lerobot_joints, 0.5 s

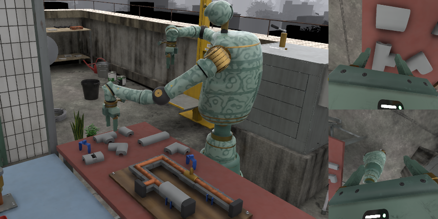R joints 106 59 -94 120 -119 112 -157, 396 -261 305, 0 0 -100, 0 -100 0, 110. L joints 53 19 -31 52 72 -113 100, 574 290 63, -1 0 -100, -79 61 1, 70. Torso joints 404. Base. Camera -92 1715 768, 24 -90 -36, -96 -27 3
{"right_j1.pos": 105.8, "right_j2.pos": 59.4, "right_j3.pos": -94.3, "right_j4.pos": 119.7, "right_j5.pos": -118.8, "right_j6.pos": 112.5, "right_j7.pos": -156.6, "right_grip.pos": 100, "left_j1.pos": 52.8, "left_j2.pos": 18.7, "left_j3.pos": -30.8, "left_j4.pos": 52.1, "left_j5.pos": 71.6, "left_j6.pos": -113.2, "left_j7.pos": 100.1, "left_grip.pos": 63, "t1.pos": 403.8, "forward.pos": 0.0, "left.pos": 0.0, "turn_left.pos": 0.0}

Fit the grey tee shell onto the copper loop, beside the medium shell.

{"right_j1.pos": 105.8, "right_j2.pos": 59.4, "right_j3.pos": -94.3, "right_j4.pos": 119.6, "right_j5.pos": -118.8, "right_j6.pos": 112.5, "right_j7.pos": -156.6, "right_grip.pos": 100, "left_j1.pos": 52.7, "left_j2.pos": 18.2, "left_j3.pos": -31.2, "left_j4.pos": 50.1, "left_j5.pos": 70.1, "left_j6.pos": -110.4, "left_j7.pos": 98.2, "left_grip.pos": 63, "t1.pos": 403.8, "forward.pos": 0.0, "left.pos": 0.0, "turn_left.pos": 0.0}
